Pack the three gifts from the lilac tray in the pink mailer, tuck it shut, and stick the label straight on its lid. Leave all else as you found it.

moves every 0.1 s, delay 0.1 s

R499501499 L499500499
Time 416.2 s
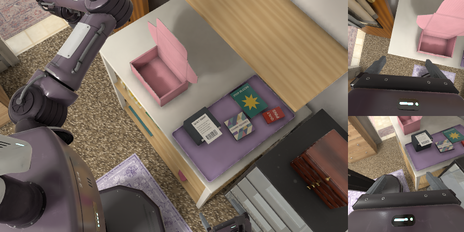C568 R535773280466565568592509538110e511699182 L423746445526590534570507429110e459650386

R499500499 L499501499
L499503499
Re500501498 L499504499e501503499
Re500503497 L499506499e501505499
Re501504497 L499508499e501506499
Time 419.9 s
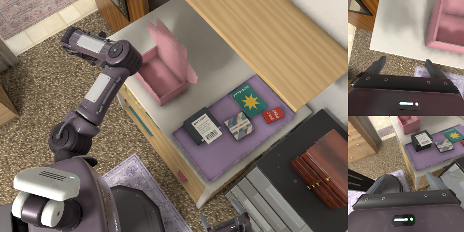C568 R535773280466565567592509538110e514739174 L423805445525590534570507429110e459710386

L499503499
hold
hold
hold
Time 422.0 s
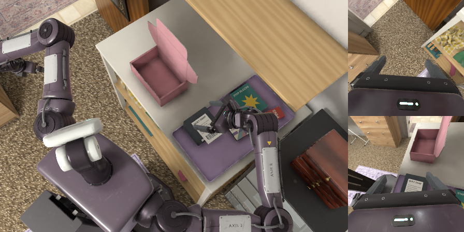C568 R524773368432565534551509585110e571739270 L336807434500590543599507485110e400711408

B514504543
B511503532
B507501521
B503500510
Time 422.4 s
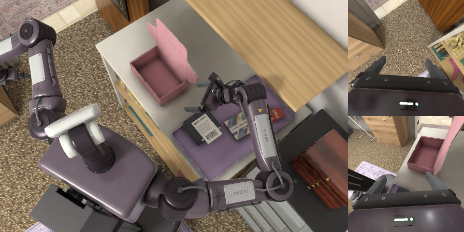C568 R515774385428566524539509591110e574739295 L319807425494590542600507499110e386711407

hold
hold
hold
hold
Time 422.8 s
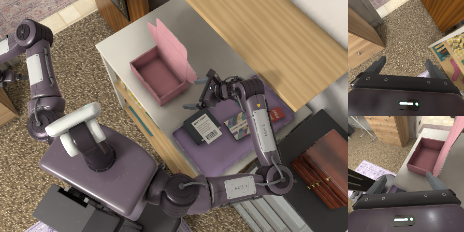C568 R514773387428565523538509592110e575739297 L317807423494590542600507500110e385711407

R504510500501503500500
R510521501501507500500
R516533502502511500500
R521541504503513500500
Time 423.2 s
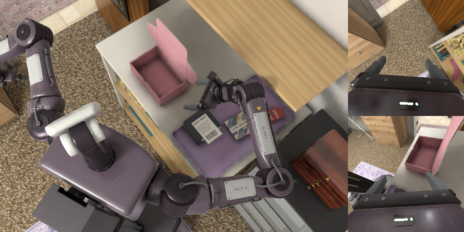C568 R515778387429565527542508590110e575741295 L317807423494590542600507500110e385711407

R528542505502514500500
R535539506502514500500
R542531505502512499500
R547523505501510498500
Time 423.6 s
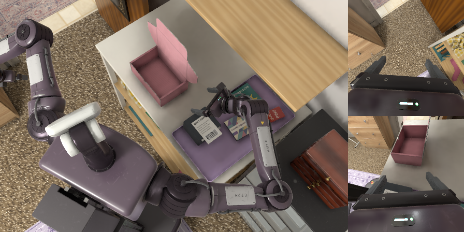C568 R527795390436564543560506580110e574746285 L317807423494590542600507500110e385711407

R550515505500508498500
R551512505500507498500
R552510506500507498500
R552510505500507498500
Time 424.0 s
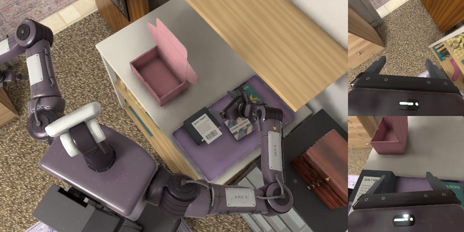C568 R549803393444565551570503572110e574746284 L317807423494590542600507500110e385711407

R551510505500507498500
R551510506500507498500
R550510505500506498500
R547509505500506498500
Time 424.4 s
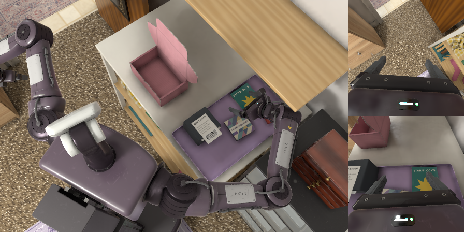C568 R572807395451567556577502564110e574745289 L317807423494590542600507500110e385711407

R537507504500505498500
R526505502500504498500
R513503501
R504502499
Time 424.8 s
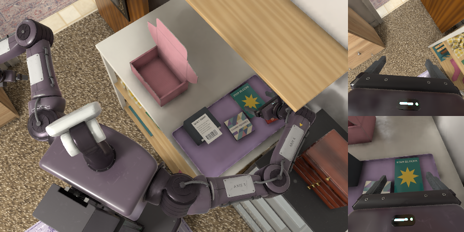C568 R589810397457568560581500558110e574744297 L317807423493590542600507500110e385711407

hold
R500500499
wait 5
R499501499
hold
R500501499
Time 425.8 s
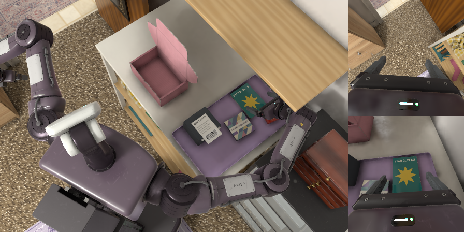C568 R590810397458568560582500558110e573744298 L317807423493590542600507500110e385711407

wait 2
R496507504
R492514509
R489519512
R488521514
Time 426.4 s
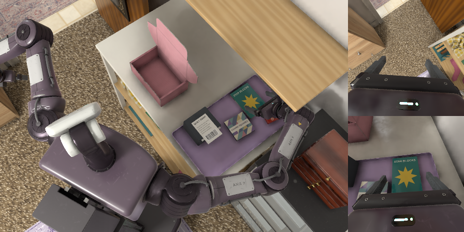C568 R588813399458568560581500558110e573745300 L317807423493590542600507500110e385711407

R489521512500500500500
R492519509
R495516505
R498513502
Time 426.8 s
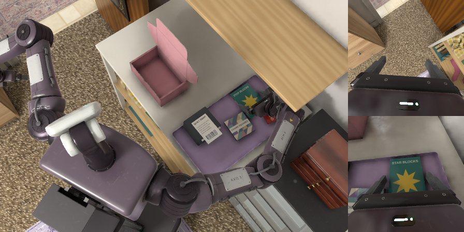C568 R584822405457568560581500558110e570749306 L317807423493590542600507500110e385711407

R500508500
hold
hold
R499503499500500499460
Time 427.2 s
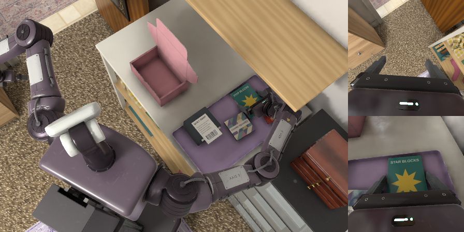C568 R583824406457568560582500558110e569750308 L317807423494590542600507500110e385711407

R499503499499500499460
R500503499499500500460
hold
R500503498
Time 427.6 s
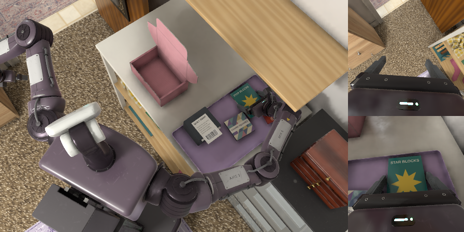C568 R583824406457568560582500558110e569750308 L317807423494590542600507500110e385711407

R500503498500500500460
R500503498500500499490
R500503498500499499490
R500504498500499500490
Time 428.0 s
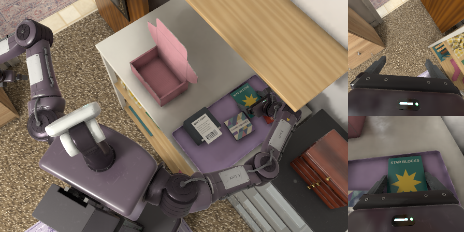C568 R583824406458568560582500558105e569750308 L317807423494590542600507500110e385711407

hold
hold
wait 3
R500494498500500500500
R500484498501500501500
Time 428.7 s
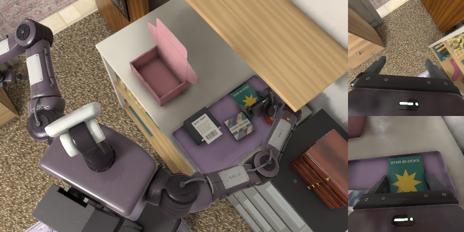C568 R583824406457568560581500558105e569750308 L317807423494590542600507500110e385711407

R500470500504500503500
R500461499507500504500
R501457496508500505500
R500459493507500505500
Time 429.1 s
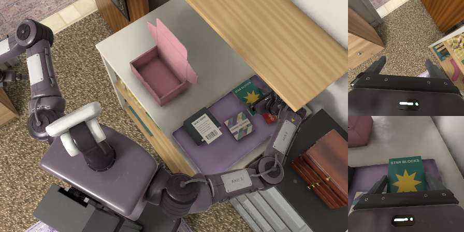C568 R583813406455563563581500558105e571747302 L317807423494590542600507500110e385711407

R488469489505499504500
R472481486
R460491485500500500500
R454498486498500499500
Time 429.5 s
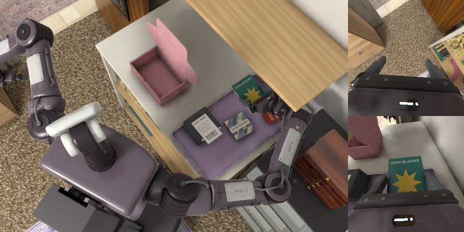C568 R578799402452556567581500558105e574746289 L317807423493590542600507500110e385711407

R451501487498499499500
R451502488498499498500
R451502488498499498500
R451502487498499499500
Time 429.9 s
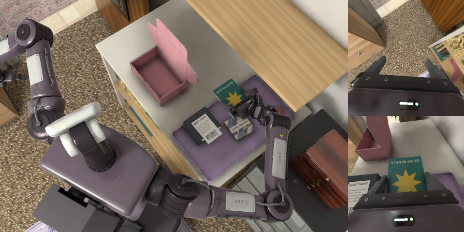C568 R557799396453559565581500559105e574746277 L317807423493590542600507500110e385711407

R452502487498499499500
R452502488498499498500
R451502488498499498500
R451502487498499499500
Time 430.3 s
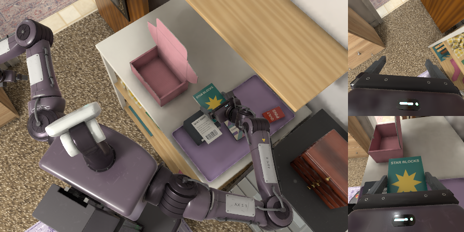C568 R536800391454563563580499559105e574747273 L317807423493590542600507500110e385711407

R452502488498499499500
R452502490497499499500
R453502498
R456502508499500499500
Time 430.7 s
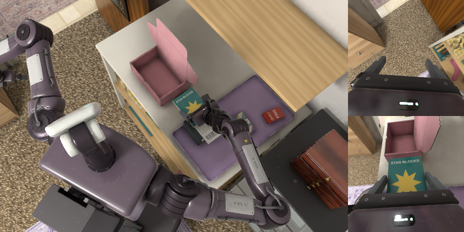C568 R514800387455566560580500560105e573750275 L317807423493590542600507500110e385711407

R462502520499500499500
R468501529499499499500
R474501534
R479501536
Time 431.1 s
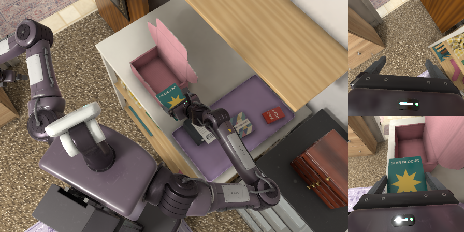C568 R497801395455568558579500561105e569759292 L317807423493590542600507500110e385711407

R481500537
R480500537
R480500536
R482500535
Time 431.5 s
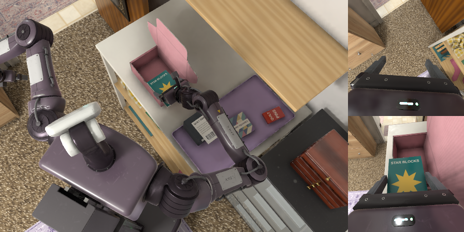C568 R488801412455568558579500561105e561763310 L317807423493590542600507500110e385711407

R485500528
R490500519
R496500509
hold
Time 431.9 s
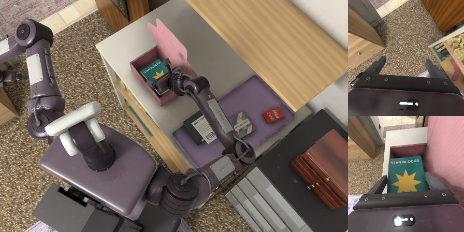C568 R481801425455568558579500561105e554763323 L317807423494590542600507500110e385711407

hold
hold
R500500499
hold
hold
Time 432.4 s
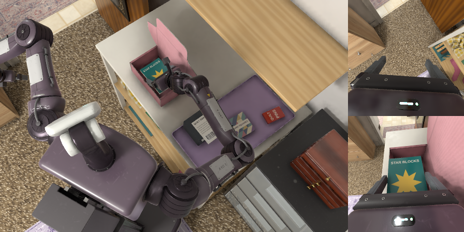C568 R480801425455568558579500561105e554763323 L317807423494590542600507500110e385711407

R500500498500501500500
hold
hold
R501501499
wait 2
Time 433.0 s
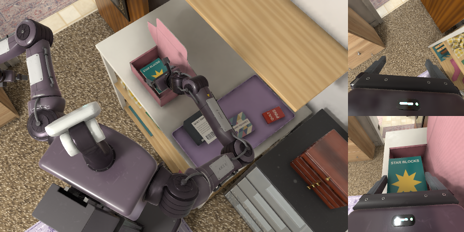C568 R480801425456568558580500560105e554763323 L317807423494590542600507500110e385711407

R502500499
hold
hold
hold
R498505506
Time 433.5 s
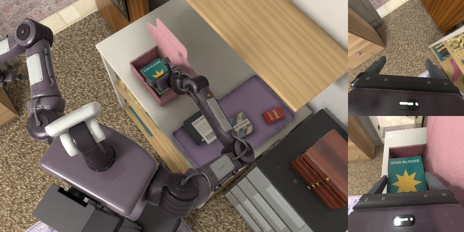C568 R481801425456568558580500560105e554763323 L317807423494590542600507500110e385711407

R496510514
R495515519
R495518519
R495521514501500500500
